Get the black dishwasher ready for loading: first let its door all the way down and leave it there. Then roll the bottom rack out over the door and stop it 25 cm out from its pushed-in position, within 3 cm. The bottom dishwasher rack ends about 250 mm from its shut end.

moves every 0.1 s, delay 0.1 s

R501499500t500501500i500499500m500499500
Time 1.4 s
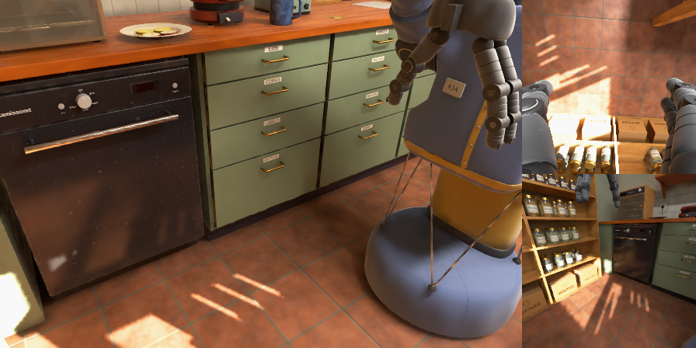C532 R567556386500600501554501416152t500408677i515590678m485590678e563461499

R494501505500500501500t500509500i500491500m500491500
R483505512500499503500t500512500i500488500m500488500
R472508520501498505500t500511500i500489500m500489500
R464511525502498507500t500508499i500490499m500490499
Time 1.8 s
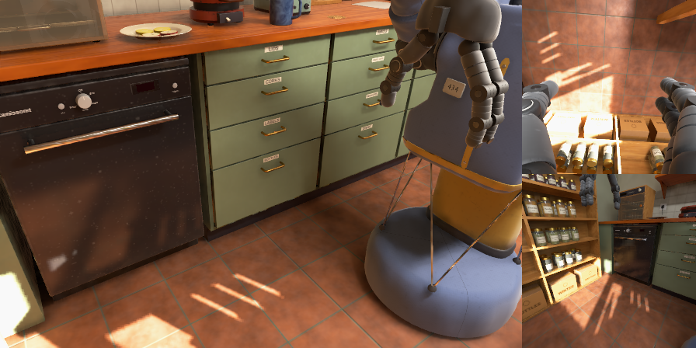C532 R560559391496600501556503417136t500420677i515578679m485578679e560460503

R461512527502498508500t500507500i500489500m500489500e493496515
R460514528503498508500t500506500i500489500m500489500e494496515
R460515527503498507500t500506500i500489500m500489500e493498513
R460516526503498507500t500507500i500489500m500489500e492500512
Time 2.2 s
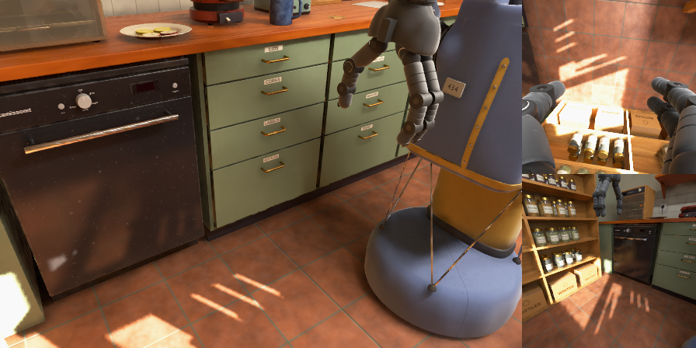C532 R542565403486599504557512419115t500428677i515566678m485566678e556459510

R461516527503499507500t500507500i500489500m500489500e491501512
R461516528502499507500t500508500i500489500m500489500e489502513
R461516528502499507500t500509500i500488500m500488500
R462517528502499507500t500509500i500488500m500488500
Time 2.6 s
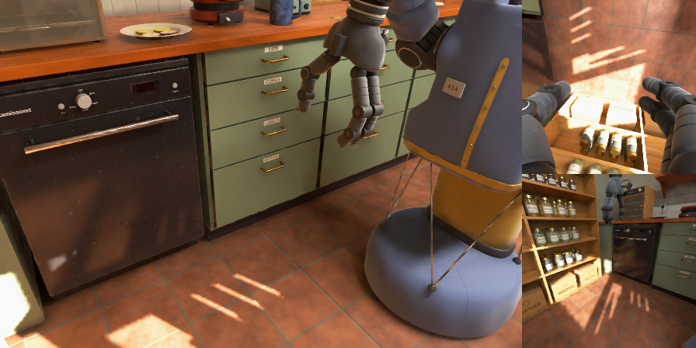C532 R524573415477597507558520421093t500437677i515552678m485552678e551459517

R462517527501499507500t500509500i500488500m500488500
R461517527501499507500t500509500i500488500m500488500e486505515
R461517528501499506500t500509500i500495500m500495500e487504515
R462516527501499506500t500511500i500495500m500495500e485506516
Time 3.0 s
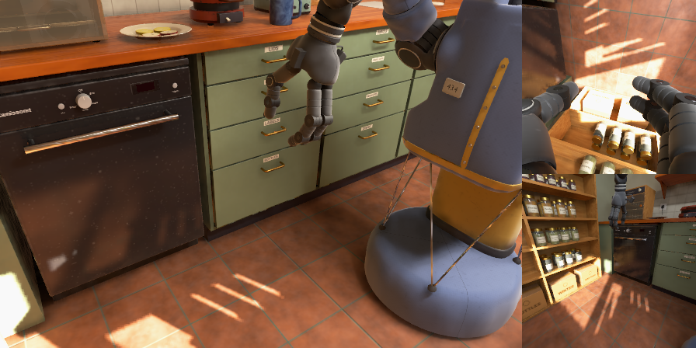C532 R507580427469595508557526422069t500448677i515539678m485539678e545461524

R462516528500499506500t500511500e483508517
R461517528500499506500t500502500i500499500m500499500e479511519
R461516528500499506500t500506499i500493499m500493499e469520522
R461516529500499506500i500499500m500499500e469522523
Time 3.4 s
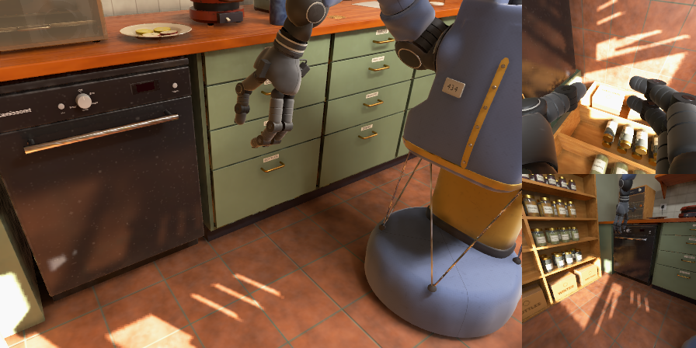C532 R489588439461592508556530423059t500456677i515537678m485537678e536466533

R461516529501499505500t500507499i500496499m500496499e478517521
R461515528501499505500t500512498i500494499m500494499e480515520
R461515528500499506500t500501500i500502500m500502500e472524525
R461515529500499506500e472525526
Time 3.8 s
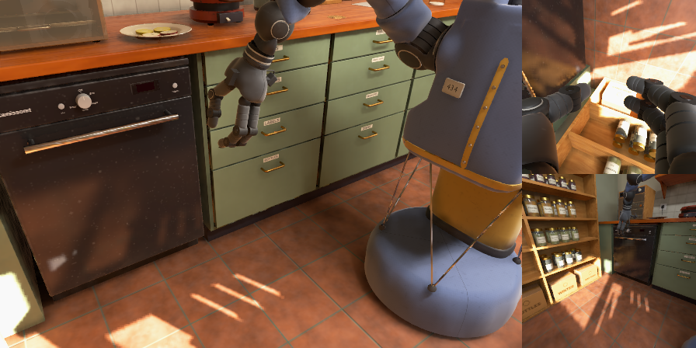C532 R472595452455589508555535424043t500466675i515532677m485532677e526474544

R460515529501499505500e480520523
R461513528501499505500e483518521
R461512528501499506500e476527526
R460511529501500506500e477527525
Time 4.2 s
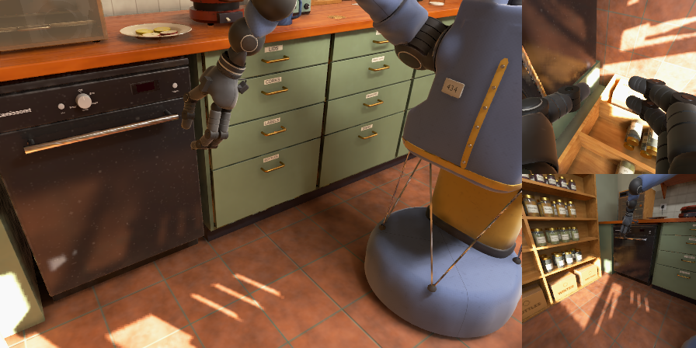C532 R454602465449586508554539425052t500462676i515536678m485536678e517483554

R459512530502500505500e481524522
R460510528502499505500e480529523
R460509528503499506500e482528521
R459509529503500506500e486524517
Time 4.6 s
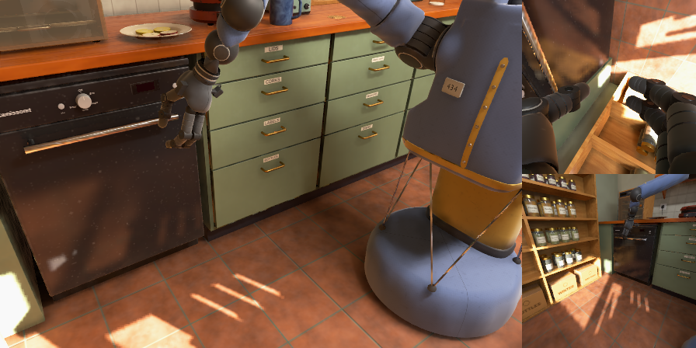C532 R436608478444582510552545427052t500462676i515536678m485536678e509494565

R459508528504500506500e484528517
R459508528505500507500e485527514
R457508529505500507500e490520508
R458506528506500508500e489524509
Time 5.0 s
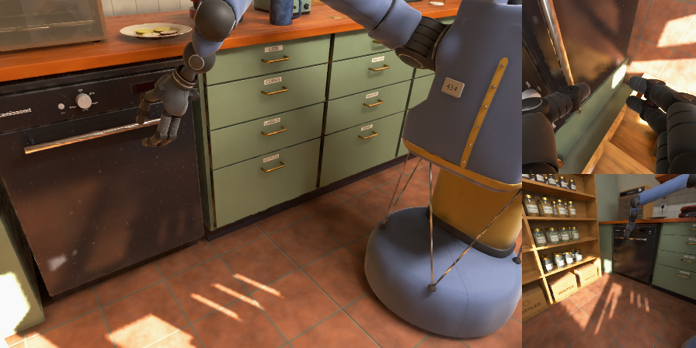C532 R417612490437576516548554431052t500462676i515537678m485536678e504503570

R459504527507500508500e487528509
R460506527507500508500e488526506
R465505523506499508500e489525506
R472503518505499507500e490523505
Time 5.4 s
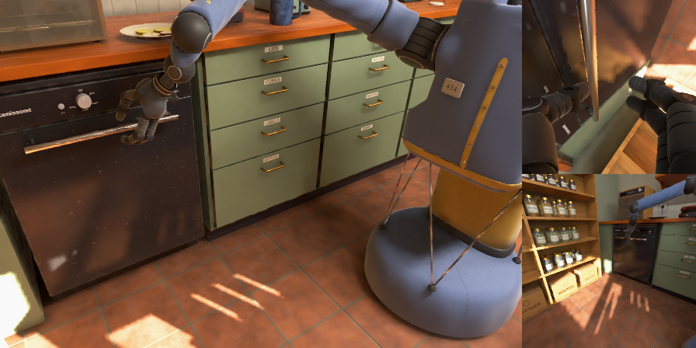C532 R400615502430568522542565437052t500461676i515537678m485537678e500513574

R483501511504500505500e494515501
hold
hold
R501497499
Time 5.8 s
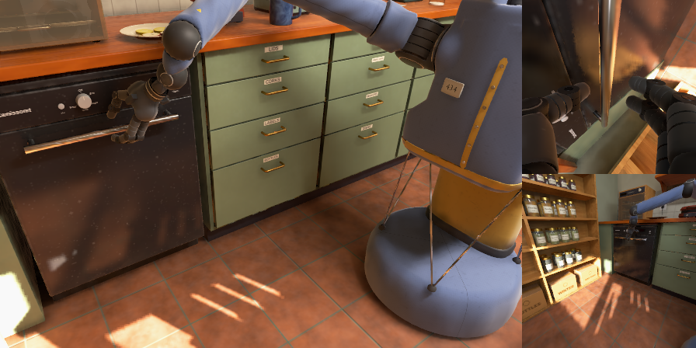C532 R395616505427564525540569439052t500461676i515537678m485537678e499516575

Ri500499500m500499500
R498501501t500504500i500495500m500495500
R494505504e495513504
R491508506t500504500i500495500m500495500e493522509
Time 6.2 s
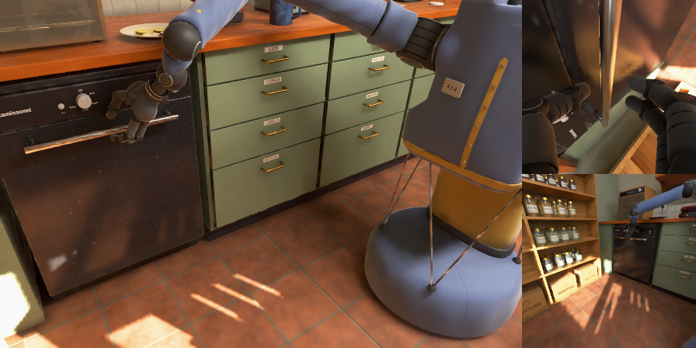C532 R393617506427564525540569439047t500464676i515533678m485533678e498518575

R490510507t500504500i500495500m500495500e493523510
R491510507t500504500i500495500m500495500e495516506
R491508506t500504500i500495500m500495500
R492509506t500504500i500495500m500495500
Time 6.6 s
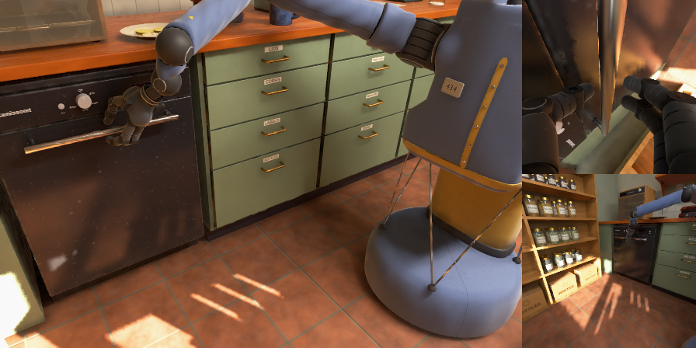C532 R389622509427564525540569439036t500469676i515528678m485528678e496524578

R492508506t500504500i500495500m500495500e496516505
R494505504t500504500i500495500m500495500e497514506
Rt500504500i500495500m500495500e498509503
Rt500504500i500495500m500495500
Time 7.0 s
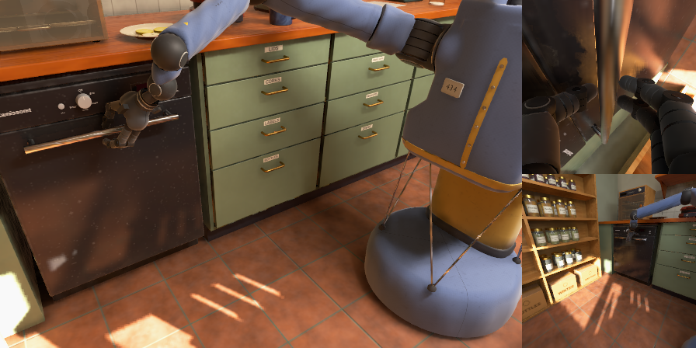C532 R386625510427564525540568439026t500473676i515522678m485522678e495528579

R502497500t500504500i500495500m500495500
Rt500504500i500495500m500495500
R501498500t500504500i500495500m500495500
Rt500504500i500495500m500495500
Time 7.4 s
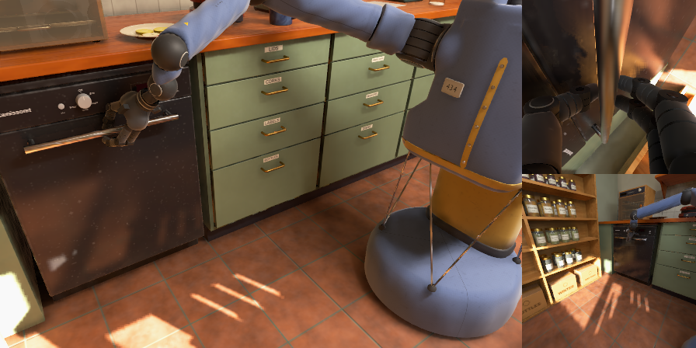C532 R386625511427564525540569439016t500478676i515516678m485516678e495528579

Rt500504500i500495500m500495500
Rt500504501i500495500m500500499
Rt500504501i500495500m500501500
Rt500499500i500495500
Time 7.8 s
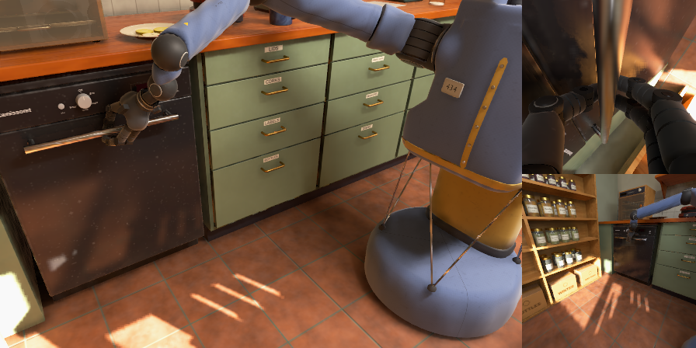C532 R386625511427564525540569439008t500482677i515511678m485516678e495528579

Rt500504498i500498499m500495499
Rt500509496i500495497m500491497
Rt500511496i500495497m500490497
Rt500510496i500495498m500491497
Rt500511495i500495498m500489496
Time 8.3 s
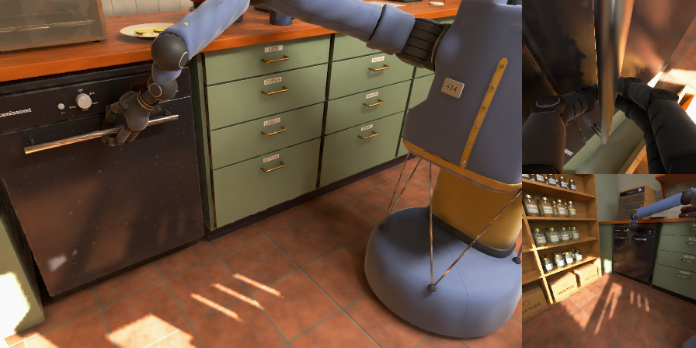C532 R386625511427564525540569439002t500485676i515505676m485514678e495528580

Rt500513495i500495498m500487495
Rt500515493i500494497m500485493
R504498496500500501500t500517492i500494497m500483493
R507499491501499502500t500519491i500493497m500481492e497509496
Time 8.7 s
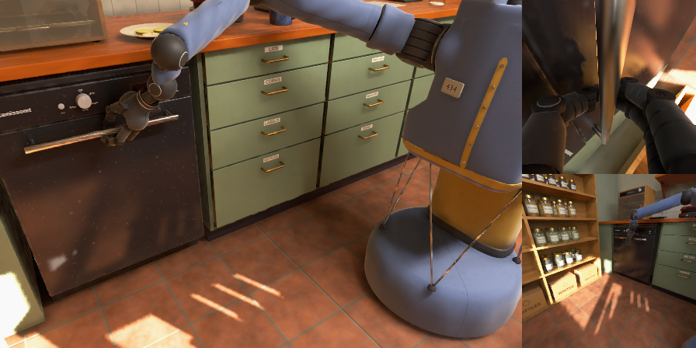C532 R386625511427564525540569439000t500486675i515500674m485514678e495528579

R511500486501499502500t500520490e496510493
R514501482501499503500m500482492
R516502478502498504500i500495497
R519503474502498504500t500522489
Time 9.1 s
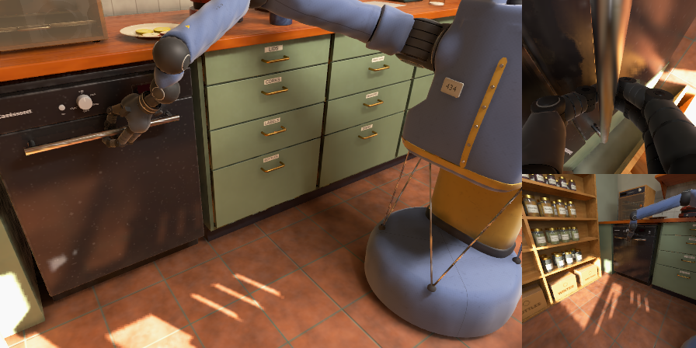C532 R388626507425561525538571441000t500484676i515498673m485512678e494530577

R521504471503498505500
R522506469504498506500
R522507468504497506500i500494497m500481491e497505466
R522508469503497506500e498504465
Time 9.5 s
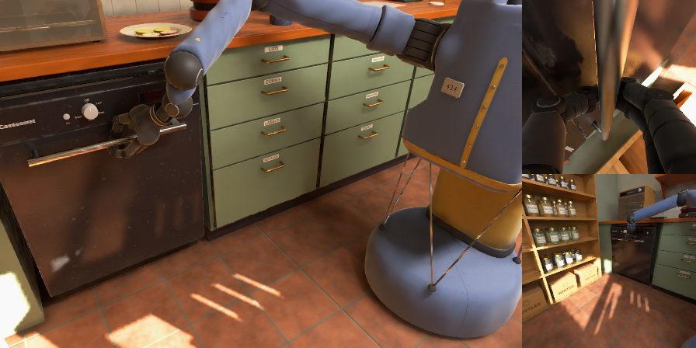C532 R396629496420555525536576446000t500486675i515498673m485513678e493531565

R522509469503497506500e500501460
R522510469504497506500e501502457
R522511469504497506500t500519491e501507458
R522512470503497506500m500480491e501511458
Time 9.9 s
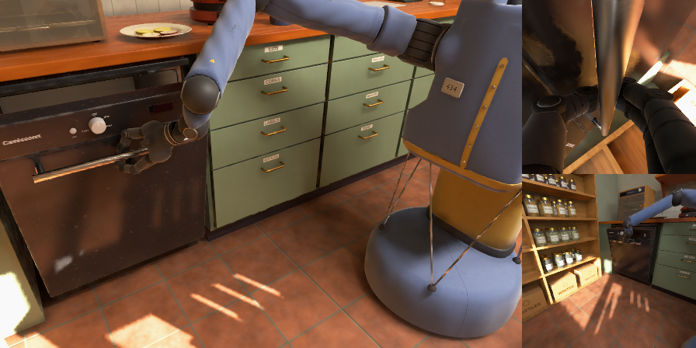C532 R403634484415547524532582452000t500487674i515498673m485513678e493531550

R521512471503497506500e501515459
R521513470504497506500
R520513473504497506500
R518512476503498505500t500518492e504515464
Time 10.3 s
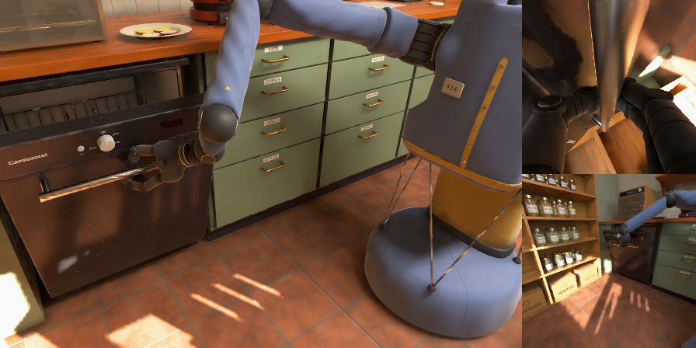C532 R411640472411540522528586458000t500488674i515498673m485513678e494536534

R513506483502499504500m500479490e504510473
R508501491e503504485
Ri500493497m500478490
hold
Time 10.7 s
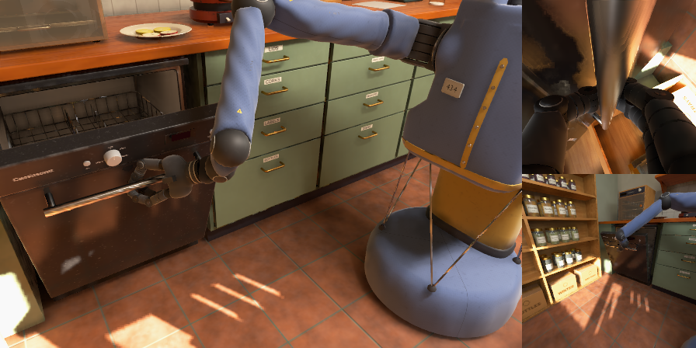C532 R414643467409536522526589461000t500489675i515499673m485513678e495538527

Rt500516492m500479490
Rt500508497i500496498m500490496
Rt500499500i500500499m500500501
Rt500498500i500502500m500502500
Rt500498499i500503500m500502499
Rt500497499i500504500m500503498
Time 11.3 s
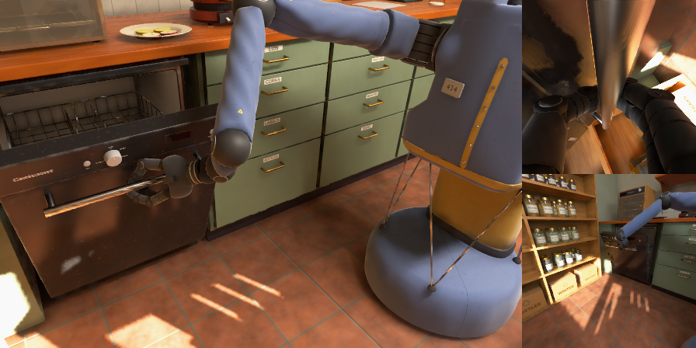C532 R415643467409535522525589461000t500487675i515500673m485516679e495537527

Rt500491500i500515502m500507498
Rt500482501i500522504m500513499
Ri500521504m500513500
R501499500500500500500t500493501i500514502m500506500
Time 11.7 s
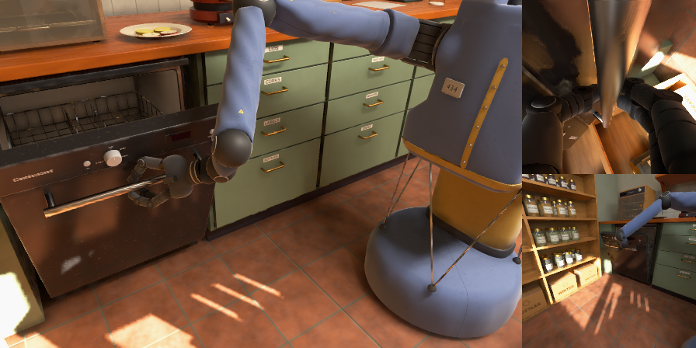C532 R415643466409535521525589461024t500474676i515516676m485525678e495537527

Ri500508501
R504495495i500504501m500498500e502498494
R509490488e507491482
R514484480499499500500e511483478
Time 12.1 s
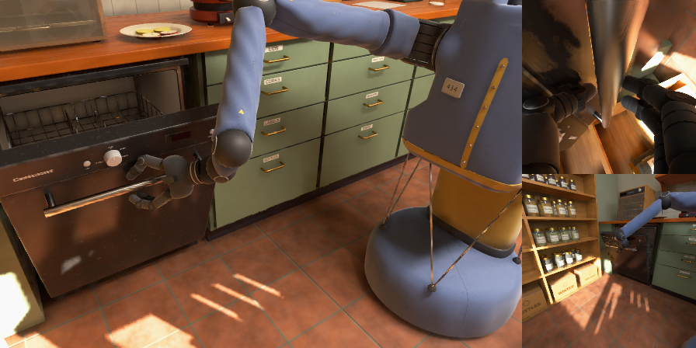C532 R416642465409535521525588461035t500471676i515527678m485529678e497535523

R517479477499499499500e511482482
R516469478496498496500e507476501
R515458481492496493500e502469526
R512449487489495490500e500463548
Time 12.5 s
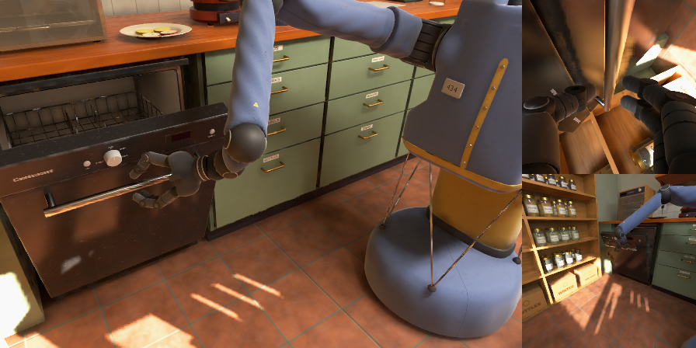C532 R422632456410540517530586458034t500471676i515527678m485528678e500523524

R508445493488495487500e500464560
R502443501488495485500e500470568
R497443509489496484500e501477570
R492446517490498484500e502484566
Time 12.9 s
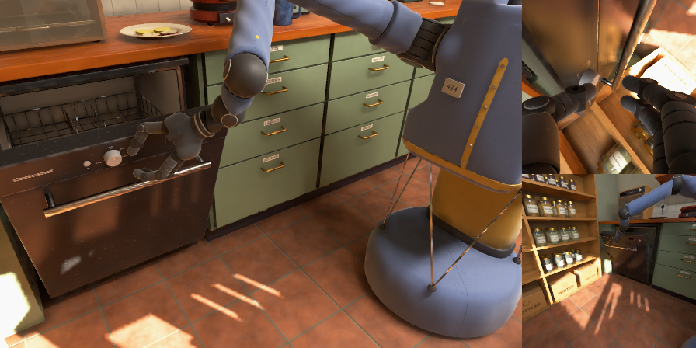C532 R425610454418557504547570447034t500471676i515527678m485528678e501509550

R488448523491500483500e503489558
R483454530492502483500
R479462536493503483500
R476474541494505483500
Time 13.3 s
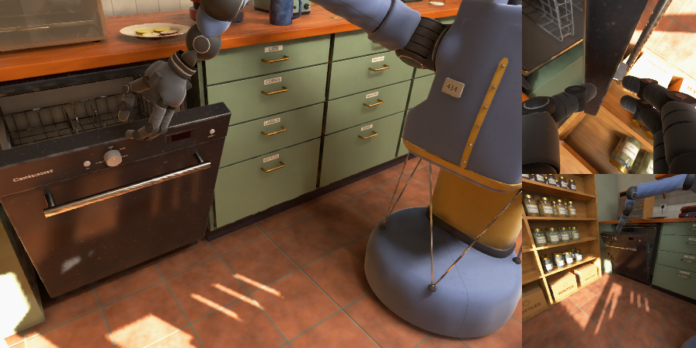C532 R419591464434575496561550438034t500471676i515527678m485528678e503505572

R474483545495506483500e499507525
R474497545495507484500e497511519
R474509544495507485500e494517516
R476523540494506486500e491524513
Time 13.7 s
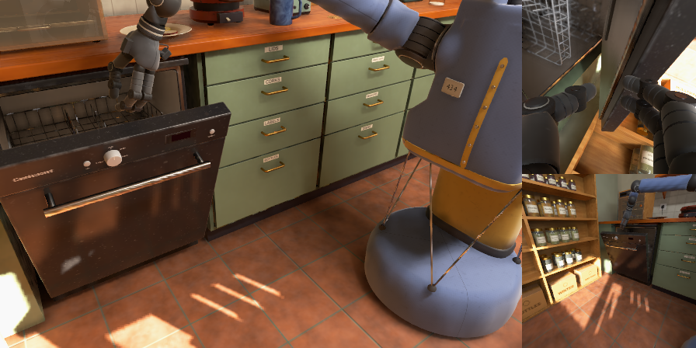C532 R408587483455589494565529429034t500471676i515527678m485528678e502509582

R480532534493505487500e490528513
R485536526494504489500e490529510
R490535518494503492500e491527510
R495524510495502495500
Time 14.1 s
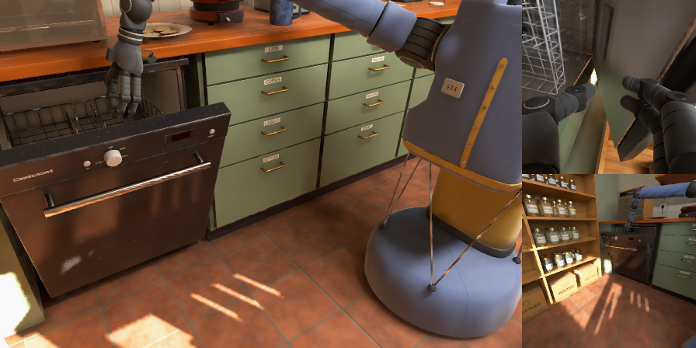C532 R400602496471595488563509423034t500471676i515527678m485528678e499520587

R499509505
hold
hold
hold
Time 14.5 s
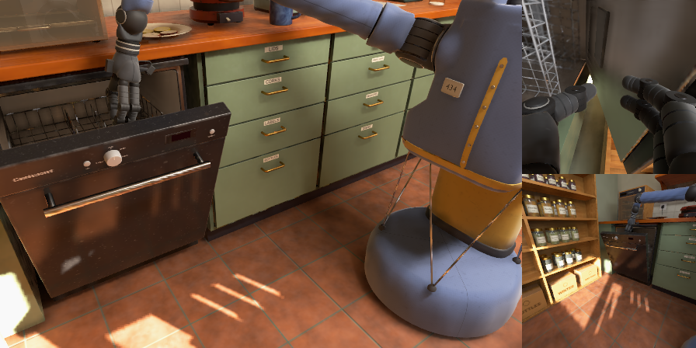C532 R400606498474595485562505422034t500471676i515527678m485528678e498522589

hold
hold
R502497499
hold
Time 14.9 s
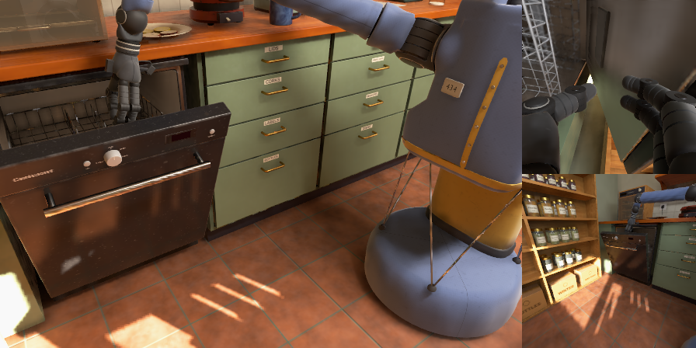C532 R400606498474595485562505422034t500471676i515527678m485528678e498522589

hold
hold
R507504490t500504500i500495500m500496500
R514509481501500500500
R517512476t500504500i500495500m500496500
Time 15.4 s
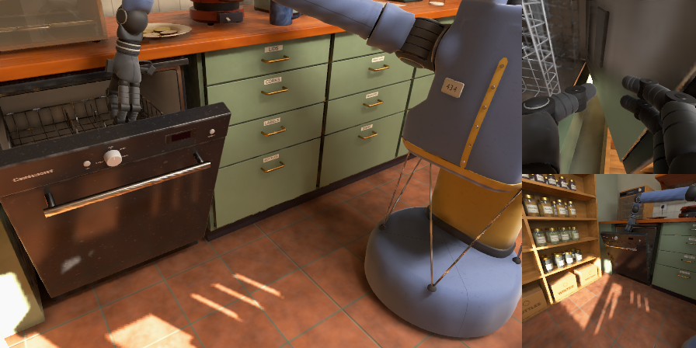C532 R401608495474595485562505422031t500473676i515525678m485526678e498523587

R517513474t500504500i500495500m500496500
R519517472501500501500t500504500i500496500m500497501
R520521471t500504500i500496500m500497501e495507483
R520523470501501501500t500504501i500496501m500497501e495507481
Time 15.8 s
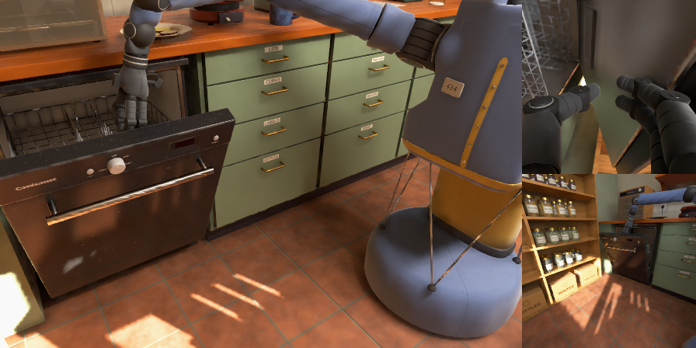C532 R409615484474596487562506422018t500477676i515518678m485519677e496525582

R520523471501501501500t500504500i500496500m500496500
R520524471501500501500t500504500i500496500m500496500
R519525472502500501500t500505500i500496500m500496500
R518525473t500505500i500497501m500497501
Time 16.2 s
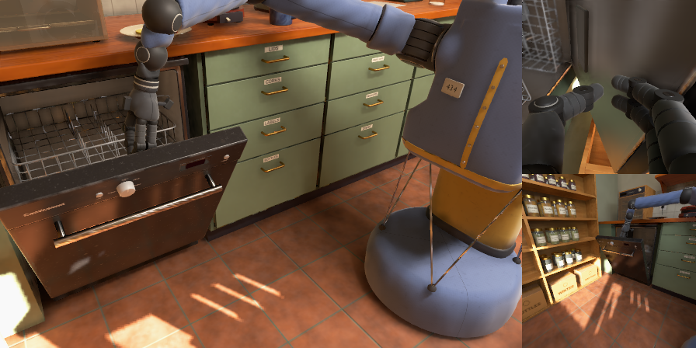C532 R417625472473595489562508422007t500482676i515511677m485513677e494528573

R517526474501501501500t500505500i500497501m500496501
R517527475501501501500t500505500i500498501m500496501e495512476
R517529476t500505500m500496500e496511476
R517529476501500501500t500502500m500499499e496513475
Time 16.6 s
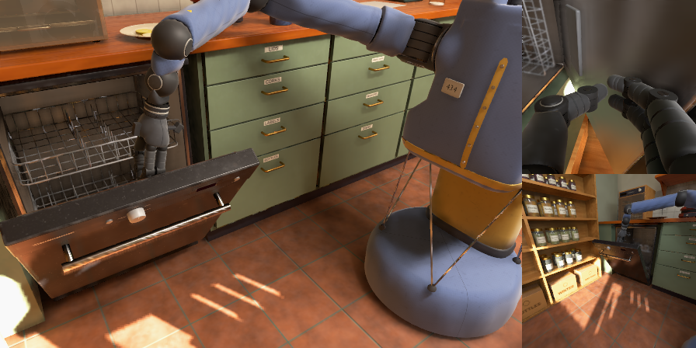C532 R423637461472596491561511421000t500488677i515505677m485509679e492532564

R516531478502501501500t500505498i500497499m500494498
R515531478t500513494i500491496m500489495
R514531479501500501500t500520489i500485492m500483492
R514532480501500501500i500487493m500486493
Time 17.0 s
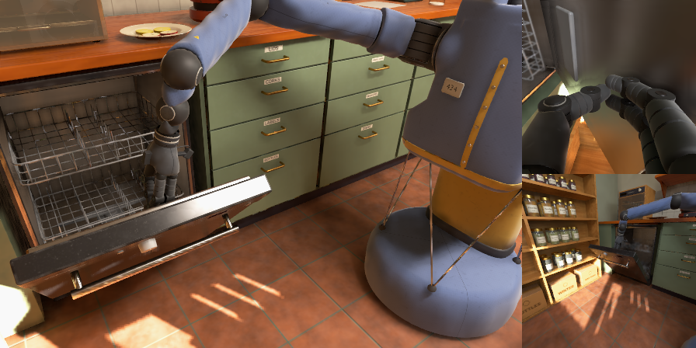C532 R430651452471596493560513421000t500492675i515503677m485504677e491539554

R514533480502501501500t500512494i500492496m500491496
R512534481t500505498i500497499m500497499e499520473
R512535482501500501500t500499500i500502501m500501501e500519476
R511535484501500502500t500498500i500503501m500502501
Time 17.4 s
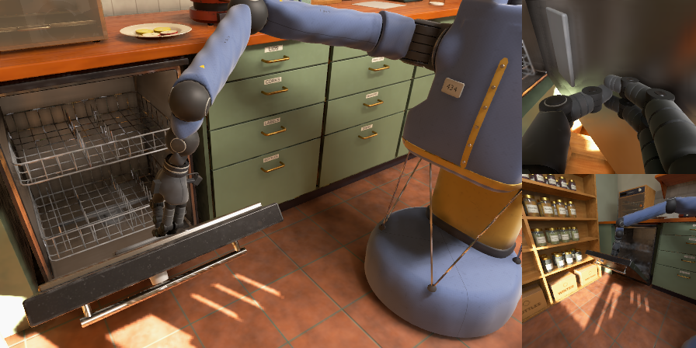C532 R435666443470595496559515421000t500493675i515503677m485503677e491546543

R511535485501501502500
R510536486502501501500
R509537487
R509538488501500501500e502527477
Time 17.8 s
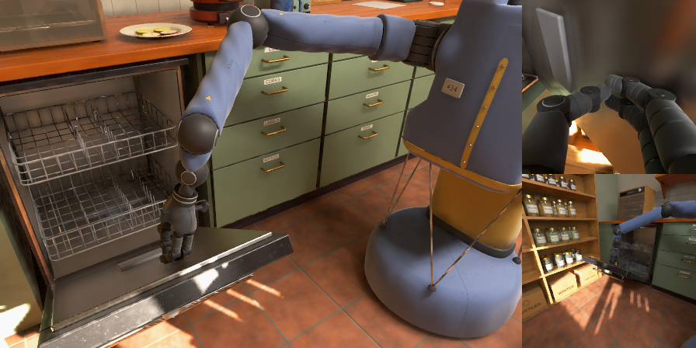C532 R439682437469595498558517421000t500491675i515504677m485505677e491556533

R508538490501501502500e503526476
R507538490502501502500e505527476
R506539491e505529477
R505540493501500501500i500501501m500499500
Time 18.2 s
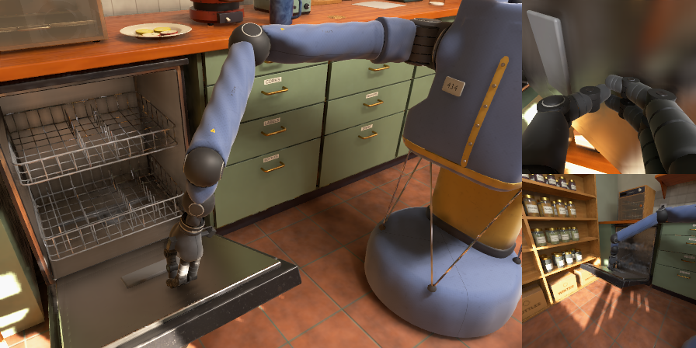C532 R442699432468595501557520420000t500491675i515504676m485505677e493567523

R504540494501500502500t500501500
R504540496502501502500i500502501
R504540497
R502541498501501501500e509531481
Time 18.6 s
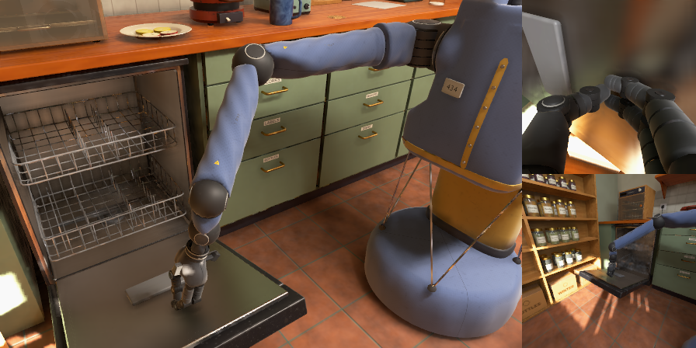C532 R444716430467594504556523421000t500490675i515503676m485504677e495579516

R501541499502501502500
R500539500
R500535502501500502500e508539494
R499529503e507535497
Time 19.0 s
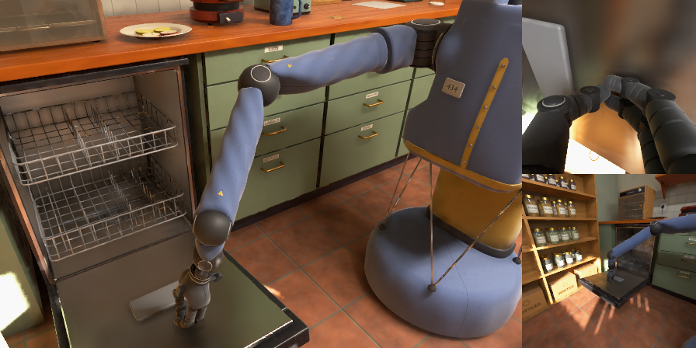C532 R444733430466594507555525420000t500491675i515503676m485504677e499592510

R499524503501500501500e508527495
R498521503e507521492
R498522504501500501500
R498521504
